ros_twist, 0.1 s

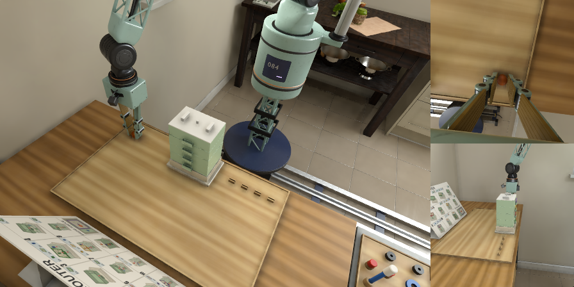R 791 -352 36, 0 0 -100, 1 -100 0, 25. Base. Camera 1316 220 784, -63 -26 -73, -47 88 9

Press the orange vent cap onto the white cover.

twist: {linear: {x: -0.003, y: -0.002, z: 0.159}, angular: {x: 0.00, y: 0.00, z: 0.00}}
gripper: {position: 0.000}
cmd_vel: {linear: {x: 0.000, y: 0.000}, angular: {z: 0.00}}
